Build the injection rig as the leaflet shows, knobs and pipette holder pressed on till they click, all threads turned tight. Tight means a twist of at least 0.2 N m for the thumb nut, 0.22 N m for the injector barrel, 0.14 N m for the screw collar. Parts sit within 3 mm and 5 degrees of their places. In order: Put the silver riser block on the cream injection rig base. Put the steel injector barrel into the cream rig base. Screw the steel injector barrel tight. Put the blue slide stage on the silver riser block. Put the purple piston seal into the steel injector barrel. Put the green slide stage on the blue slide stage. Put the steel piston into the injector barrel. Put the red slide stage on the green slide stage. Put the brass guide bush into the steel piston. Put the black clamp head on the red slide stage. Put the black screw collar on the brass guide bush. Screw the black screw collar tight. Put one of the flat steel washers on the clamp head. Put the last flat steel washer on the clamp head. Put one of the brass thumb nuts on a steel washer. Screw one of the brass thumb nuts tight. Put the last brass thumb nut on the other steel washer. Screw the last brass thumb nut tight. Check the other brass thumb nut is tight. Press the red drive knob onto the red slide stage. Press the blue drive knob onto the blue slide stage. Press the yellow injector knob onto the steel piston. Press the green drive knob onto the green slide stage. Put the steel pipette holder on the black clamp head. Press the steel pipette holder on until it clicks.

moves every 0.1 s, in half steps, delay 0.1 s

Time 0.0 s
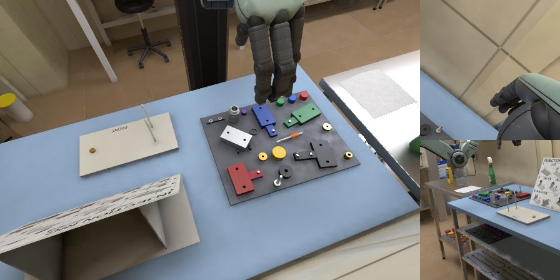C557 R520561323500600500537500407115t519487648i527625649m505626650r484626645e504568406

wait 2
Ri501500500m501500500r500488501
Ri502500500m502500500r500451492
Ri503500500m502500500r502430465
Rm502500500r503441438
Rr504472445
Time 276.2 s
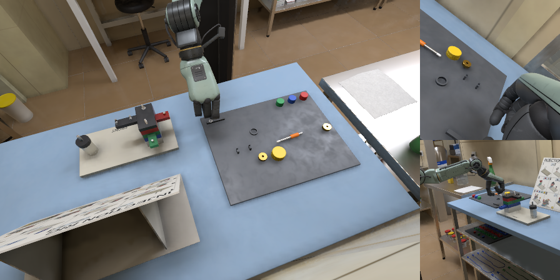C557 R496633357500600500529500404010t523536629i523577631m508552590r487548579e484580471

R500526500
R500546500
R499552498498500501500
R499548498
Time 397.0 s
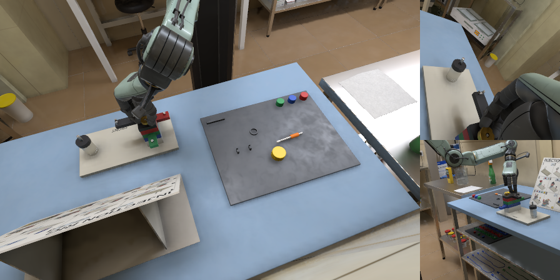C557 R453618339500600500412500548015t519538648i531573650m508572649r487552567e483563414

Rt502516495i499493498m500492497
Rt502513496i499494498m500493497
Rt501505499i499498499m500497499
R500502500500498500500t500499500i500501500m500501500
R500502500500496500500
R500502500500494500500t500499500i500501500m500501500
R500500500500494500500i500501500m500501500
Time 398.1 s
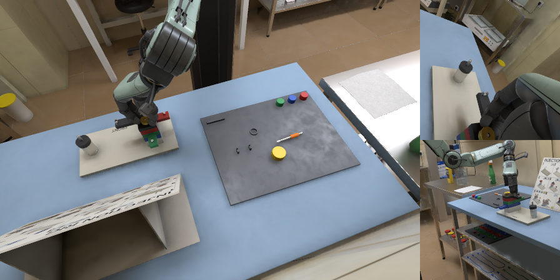C557 R453618339501600501404500527025t519534648i531578649m507577649r487552567e484568423

R499498503498420501500r500498505
R499500503498420501500t501500500i500501500r500499506
R498500501498422501500m501500500r500499506
R500500500497428499500r500499506
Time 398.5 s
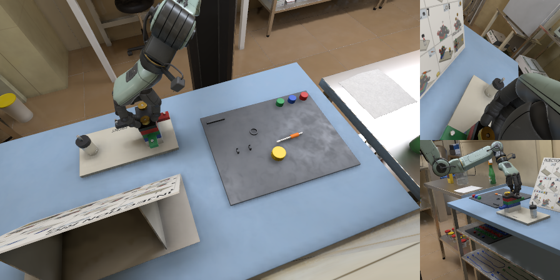C557 R453618340500600501406500466028t519532648i531579649m507580650r487551572e483575440

R501500502497430499500r500498505
R499500503498434501500r500498504
R498500501498438501500
R498500501499440498500r500500502
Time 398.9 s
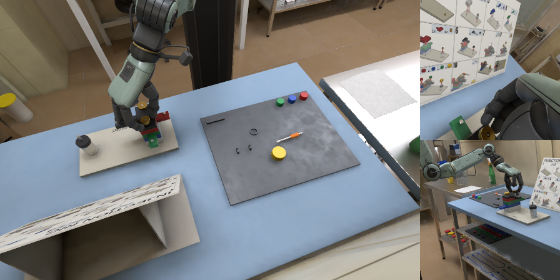C557 R453618340499600500436500423028t519532648i531580650m508580649r487548579e481578450

R498500501499440498500r500500501
R497500499499440498500
R497500499499442498500
R498500501499442498500
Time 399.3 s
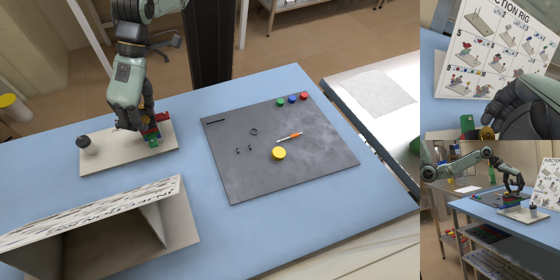C557 R452618340500600501477500403028t519532648i531580650m508580649r487548580e478578450

R500500500499440498500
R499500498499438498500
R497500499499436498500
R498500501499434498500
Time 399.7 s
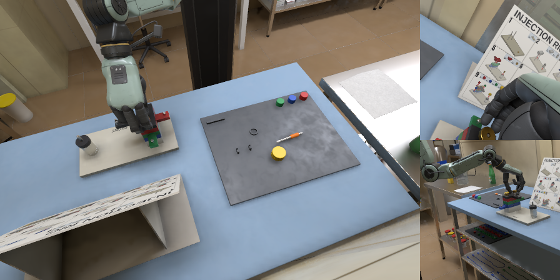C557 R452618340499600500524500403028t519532648i531580650m508580649r487548580e473576445

R498500501502430499500
R499500498502428499500
R499498498502422499500
R497500499502418499500
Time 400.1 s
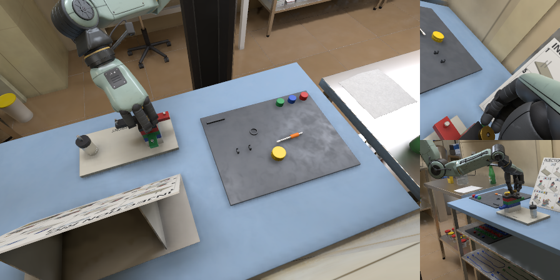C557 R452618340499600499572500430028t519532648i531580650m508580649r487548580e464570431

R499500498502416499500
R500498500502414499500
R500496500502416499500
R502498499504442498500
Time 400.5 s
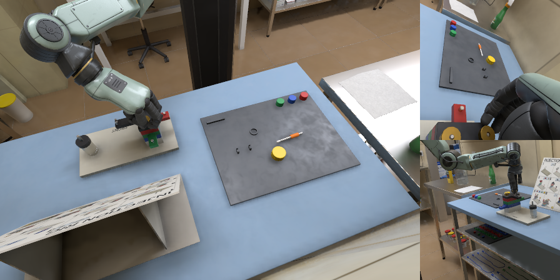C557 R452618339500600499599500488028t519532648i531580650m508580649r487548580e458558414

R502498499
R501498502503496501500
R499498503
Ri500501500
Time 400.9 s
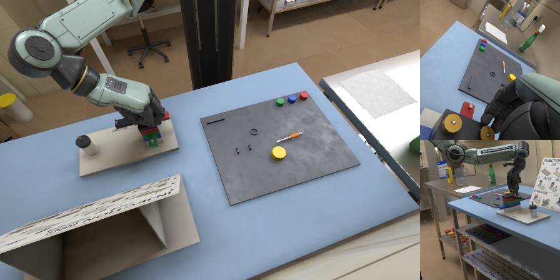C557 R452618339500600500600500507028t519532648i531580650m508580649r487548580e457555410

Rt500504500i500497500m500496500
hold
Rt500504500i500496500m500496500
Rt500504500i500496500m500495500
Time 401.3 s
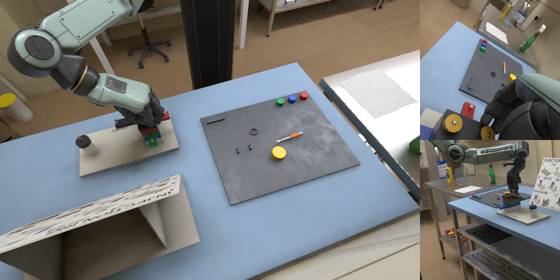C557 R452618339500600500600500506022t520536648i531577650m508576650r487548580e457555410

Ri500496500
Rt500499500i500496500m500501500
Rt500504499i499499500m500498499r500500499
Rt501511497i499497499m499495498r500500497
Rt501513496i499496498m499494497r500500496
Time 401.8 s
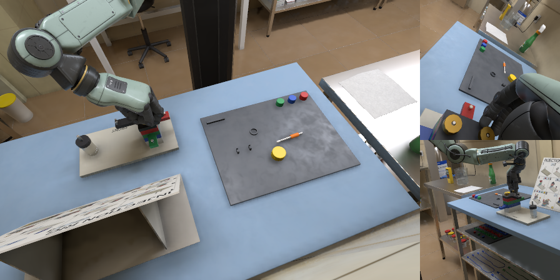C557 R452618339500600500600500506018t519537649i531575650m508574650r487548579e457555410

Ri499494498m499493498
R500500500500526500500t501511497m500494498r500500497
R500500500500562500500r500500497
R501500502498582501500t501511497r500500497
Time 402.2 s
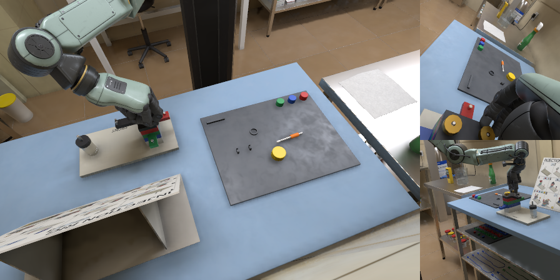C557 R452618339500600501600500492016t520539648i531575650m508573649r487548575e458560416

R501500502498586501500t501513496i499493498m500494497r500501497
R501500502500584500500t501515496i499492498m500493497r500501497
R500500500500582500500t501517495m500492497r500501497
R500500500498580501500r500501497
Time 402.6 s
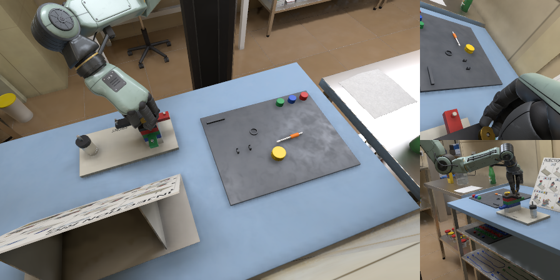C557 R452618340500600501574500433015t520539648i531574650m508573649r487549571e466571434

R501500502498576501500
R503500501498570501500r500501498
R502500499498564501500
R502500499501562502500
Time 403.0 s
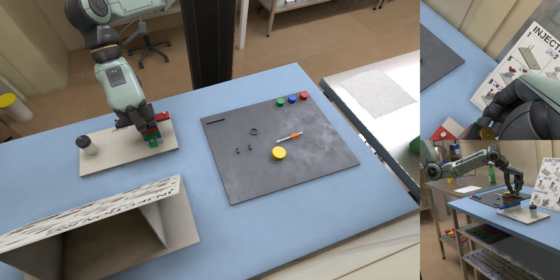C557 R452618340501600500526500403015t519539648i531574650m508573650r487551568e474576446

R502500499501562502500
R502500499501560502500
R502500499500558500500
R500500500500558500500
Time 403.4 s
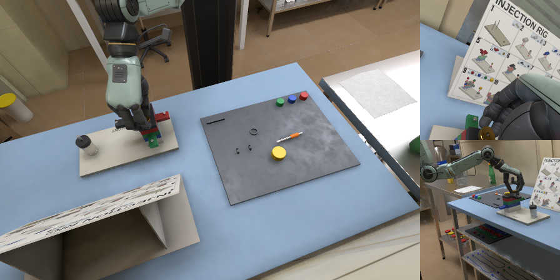C557 R452618340501600500479500402015t519539648i531574650m508573650r487551568e479578451

R502500499501560502500
R502500499501560502500
R502500499501560502500
R499500498503562501500
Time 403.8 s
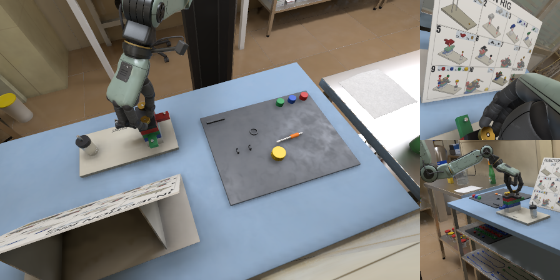C557 R453618340500600499438500422015t519539648i531574650m508573650r487551568e481578449

R499500498502566499500
R501500497502570499500
R499500498503574501500
R499500498503578501500t503516495r500501500
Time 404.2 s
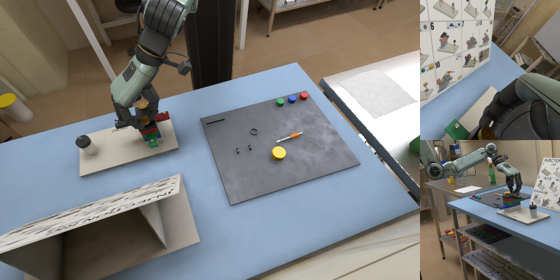C557 R453618340501600499407500464015t519539648i531574650m508573650r487551568e483575438

R499500498502580499500
R499500498502582499500
R499500498504582498500
R499500498504570498500
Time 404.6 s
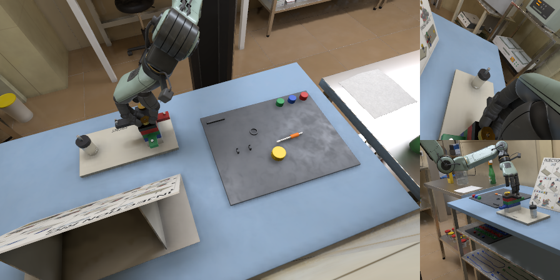C557 R453618339500600498403500525015t519539648i531574650m508573650r487552568e484567420

R499500498504540498500
hold
hold
R500500500502498499500t502515496m499493497
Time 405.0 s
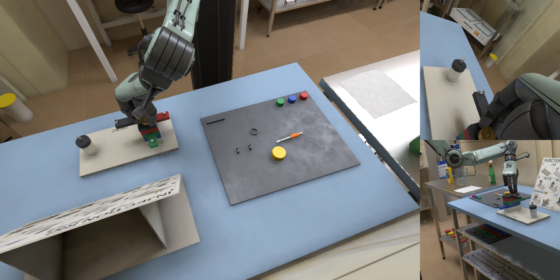C557 R453618339500600500413500549015t519539648i531574650m508573650r487552568e483563414

R500500500500496500500t501507498i499497499m500497499
R500500500500496500500t499500500i500501500m501500500
R500500500500496500500t500499500m501501500
R500500500500494500500m500501500
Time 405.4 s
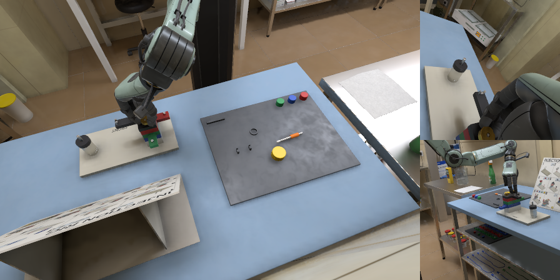C557 R453618339500600500411500547018t519537649i531575650m509573650r487552568e484564415

R500500500500488500500t500499500i500501500m500501500
R500502500502460499500t500499500i500502500m500502500
R500502500499432498500t500496500i500504500m500505500
R499500503497422499500
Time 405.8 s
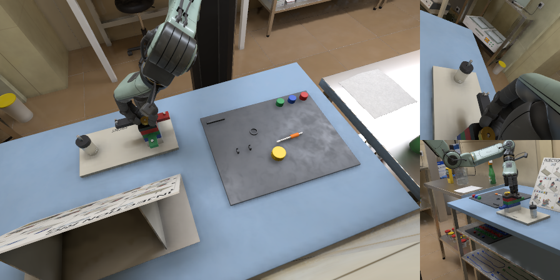C557 R453618339500600501403500525021t519536649i531577650m508576650r487552568e484569424

R499500503498420501500t500498500m500503499
R499500503500420500500t500499500r500498505
R500500500500424500500m500501500r500497507
R498502501498430501500r500497508
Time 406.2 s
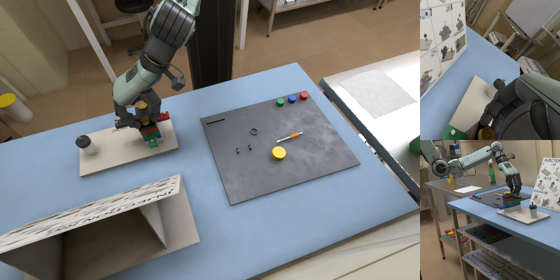C557 R453618340500600501406501465027t519533649i531579650m508580649r487550570e483575440

R499502503497432499500i499500500r500499507
R499500503497436499500
R499500503497440499500r500500503
R498500501497440499500
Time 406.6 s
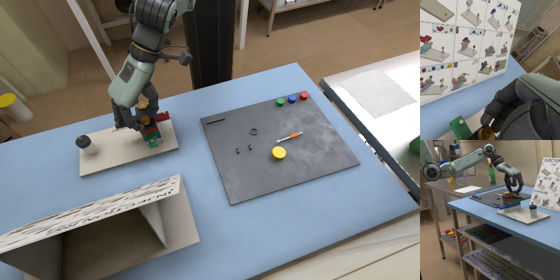C557 R453618340500600501436500423028t519533649i531579650m508580650r487548579e481578450

R497502499499440498500
R500502500499442498500
R500500500499442498500
R498500501499442498500
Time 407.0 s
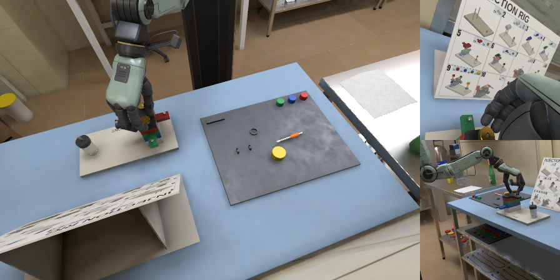C557 R453618340500600500477500403028t519533649i530579650m508580650r487548579e478578451

R498500501499440498500
R499500498499438498500
R499502498502436499500
R498500501502434499500
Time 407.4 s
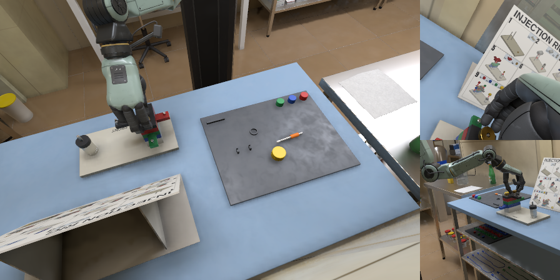C557 R452618340500600500524500403028t519533649i530579650m508580650r487548579e473576444

R498500501501430497500
R499500498501428497500
R499500498502424499500
R498500501502416499500
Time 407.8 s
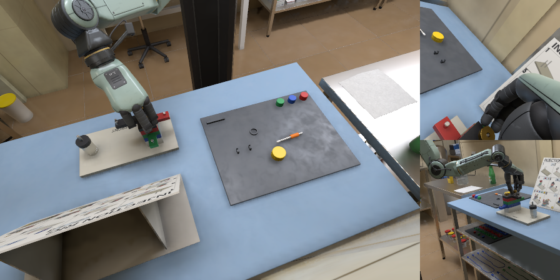C557 R452618339500600500571500430028t519533649i530579650m508580650r487548579e465570431

R499498498502414499500
R499498498502416499500
R500498500502416499500
R500498500502442499500
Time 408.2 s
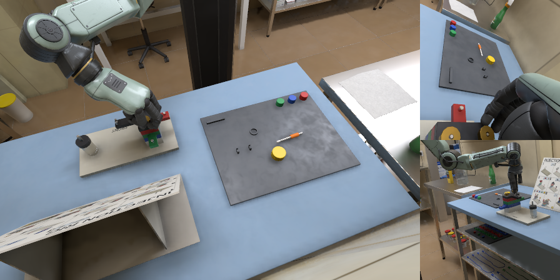C557 R452619339500600499599500488028t519533649i530579650m508580650r487548579e458558414

R502496499502478499500
R501498502503496501500
hold
hold
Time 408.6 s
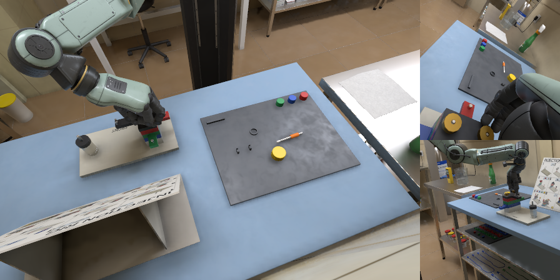C557 R452618339500600500600500506028t519533649i530579650m508580650r487548579e457556410

Rt500504500i500496500m500496500
Rt500505500i500495500m500495500
Ri500495500m500495500
Rt500504500i500498500m500495500
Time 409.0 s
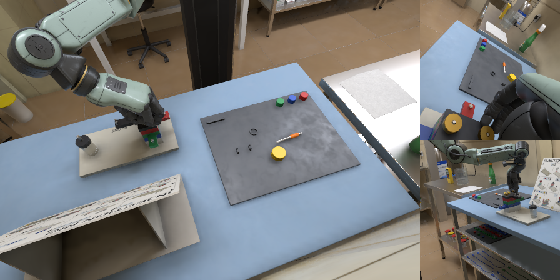C557 R452618339500600500600500506021t519536649i531576650m508576650r487548579e457556410

Rt500499500i500500499m500495500
Rt500501500i500498500m500499500
Rt501508498i499495499m499497498r500500499
Rt501514496i499492498m499495497r500500496
hold
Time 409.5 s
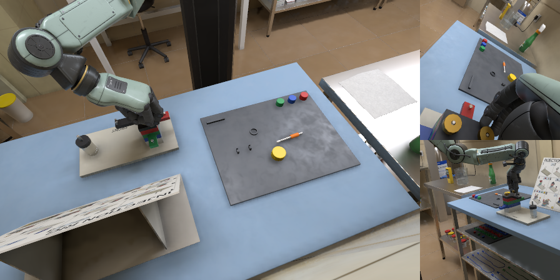C557 R452618339500600500600500506018t519537649i531575650m508574650r487548579e457556410

Rt502513496i499492498m500494498r500500496
R500500500500526500500r500500497
R501500502500562500500t502513497r500500497
R499500503500580500500t502514496r500501497
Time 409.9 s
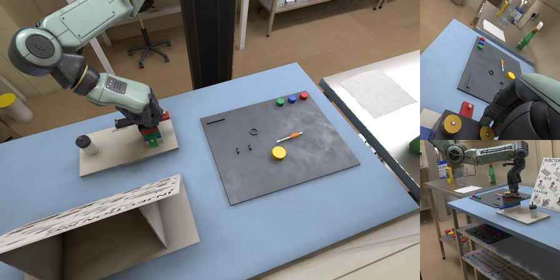C557 R452618339500600500600500491017t519538648i531574650m508573649r487548574e458560416

R499500503500584500500t502516495i499491497m500493497r500501497
R501502502500586500500t502518495i498490497r500501497
R501502502498584501500r500501497
R501500502498578501500
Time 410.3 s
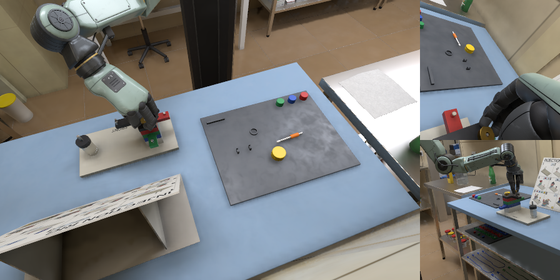C557 R452618339500600501574500433016t519538648i531574650m508573649r487549570e466571434

R501500502498576501500r500501498
R503500501498572501500
R503500501498566501500
R503500501500564500500
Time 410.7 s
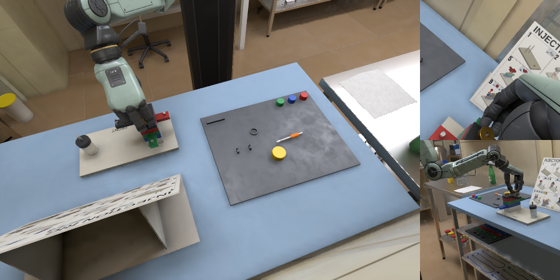C557 R452618340501600500526500404016t518538649i530574650m508573649r487551568e474576446

R502500499501562502500
R502502499501560502500
R502500499499560503500
R502500499499560503500
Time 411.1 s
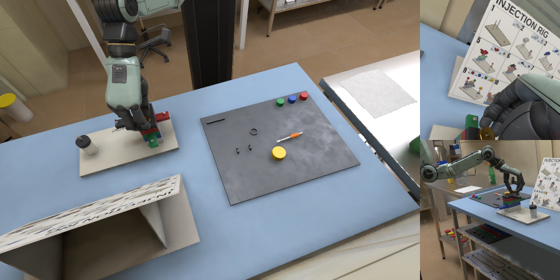C557 R452618340501600500479501402016t518538649i530574650m508573649r487551568e479578451

R502502499500558500500
R502500499500558500500t504518494r500501500
R502500499501560502500
R502502499501562502500
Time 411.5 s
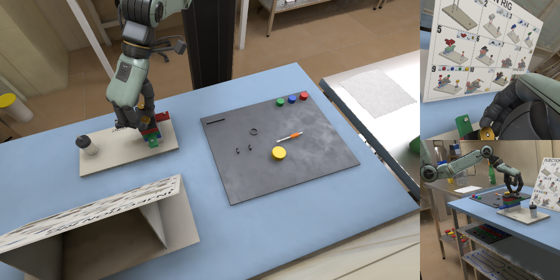C557 R452618340501600500439500421016t519538648i530574650m508573649r487551567e481578449

R501502497501566502500
R501502497503570501500
R501500497503574501500
R501500497502578499500
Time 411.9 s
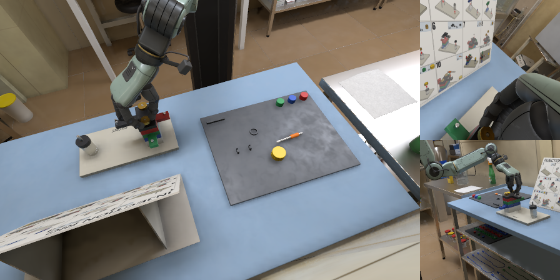C557 R453618340500600499407500462016t519538648i530574650m508573649r487551568e483575439

R501502497502580499500
R501500497503582501500
R500500496503582501500
R498500496502574499500
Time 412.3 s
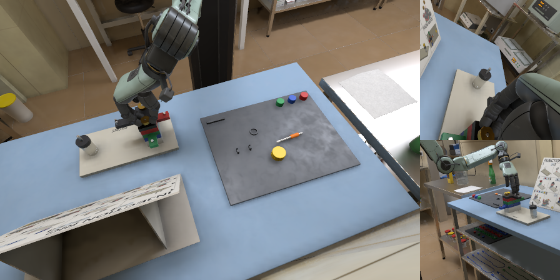C557 R453618340500600499403500523016t519538648i530574650m508573649r487552568e484567421

R499500498502544499500
hold
R499500498502502499500
hold
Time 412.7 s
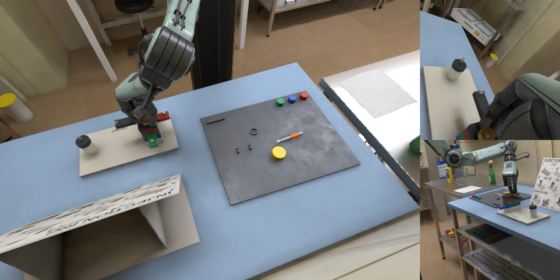C557 R453618339500600499412500548016t519538648i530574650m508573649r487552568e483563414

R499500498
Rt503512497i499493498m499495498
R499500498500498500500t501504499i500498499m500499499
R499500498500496500500t500499500i500501500m500501500
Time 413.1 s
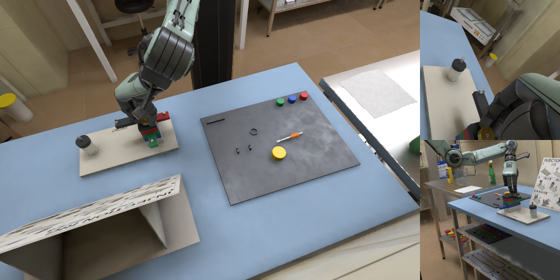C557 R453618339500600500412500548017t519538648i530574650m508573649r487552568e483563414

R499500498500496500500
R500500500500496500500t500499500i500501500m500501500
R500502500500494500500i500501500m500501500
R500502500500486500500t500497500i500503500m500503500
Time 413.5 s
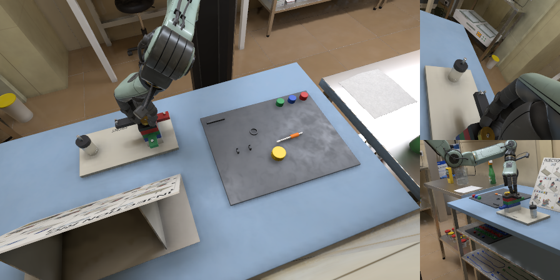C557 R453618339500600500411500545020t518536649i531576650m508575649r487552568e484564415

R500500500500458500500t500496500i500504500m500505500
R501500502500432500500
R500500504500422500500t501499500m500502500r500498505
R500500504498418501500r500499506
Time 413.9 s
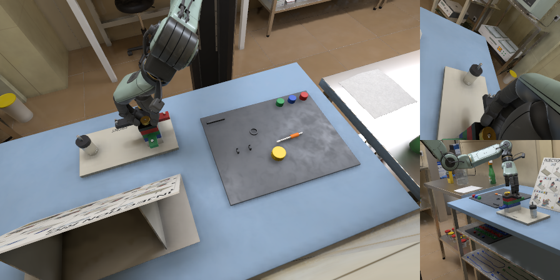C557 R453618339500600501400500509028t518532649i531580650m508580649r487551568e484571428

R499500503498420501500r500499506
R498500501498424501500r500499506
R498500501497430499500r500499506
R500500500497432499500r500499505
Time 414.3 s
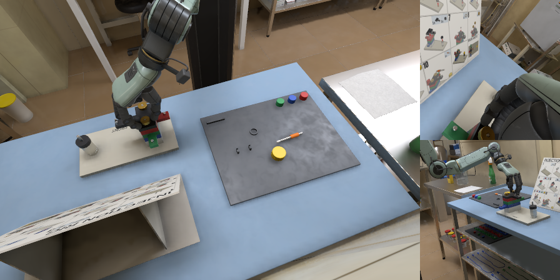C557 R453618340500600501413500451028t519533649i531580650m508580649r487549576e482576444

R498500501497436499500
R499500503499438498500
R498500501500440500500
R498500501498440501500
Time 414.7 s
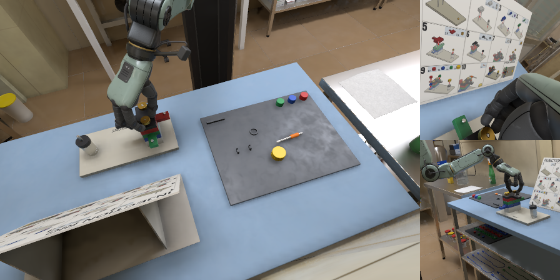C557 R453618340500600501446501416028t519533649i531580650m508580649r487549580e480578450

R498500501497440499500
R498500501499442498500
R498500501499442498500
R499500498499440498500
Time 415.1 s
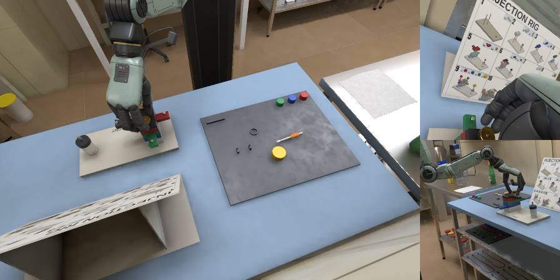C557 R452618340499600500490500401028t519533649i531580650m508580649r487549580e477578450

R499500498499438498500
R498502501501436497500
R498500501502434499500
R497498499500430500500
